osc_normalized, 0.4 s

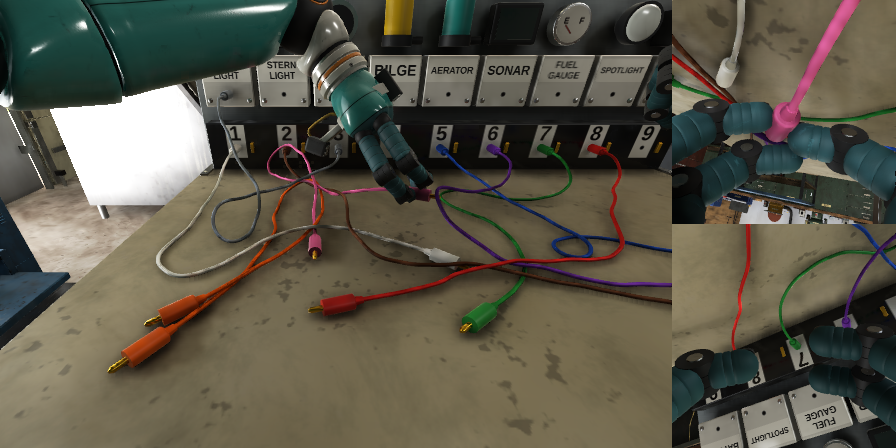R 503 -343 134, 68 0 -74, 27 93 25, 26, tips 0 -22 129, 12 21 131, -12 21 131. L 518 -99 55, -33 -58 -74, 93 -32 -17, 0, tips 0 11 130, 12 -13 132, -12 3 129. Base. Head 0 29. Camera 191 0 192, 88 0 -48, 0 -100 0

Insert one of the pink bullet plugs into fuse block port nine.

[0.000, 0.000, 0.000, 0.000, 0.000, 0.000, 0.59, 0.000, 0.000, 0.000, 0.000, 0.000, 0.000, 0.000, 0.000, 0.000, -0.002, 0.009, 0.322, -0.103, 0.089, 0.092, 1.00, 0.000, 0.000, 0.000, 0.000, 0.000, 0.000, 0.000, 0.000, 0.000, 0.000, 0.000, 0.000, 0.000, 0.000]
